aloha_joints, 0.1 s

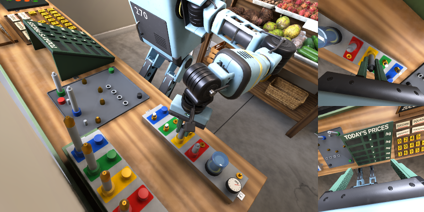R joints 139 38 -77 97 115 -114 67, 438 -193 374, 0 0 -100, 0 -100 0, 110. L joints 83 86 -60 103 88 -90 36, 407 526 97, 0 0 -100, 34 -94 0, 18. Torso joints 433. Base. Camera 739 676 575, -53 -43 -73, -72 68 12
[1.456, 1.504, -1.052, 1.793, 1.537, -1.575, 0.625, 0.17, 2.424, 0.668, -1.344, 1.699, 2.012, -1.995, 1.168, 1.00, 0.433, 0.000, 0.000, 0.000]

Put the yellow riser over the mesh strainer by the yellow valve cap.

[1.451, 1.504, -1.049, 1.794, 1.536, -1.573, 0.504, 0.10, 2.424, 0.667, -1.344, 1.697, 2.012, -1.995, 1.168, 1.00, 0.433, 0.000, 0.000, 0.000]
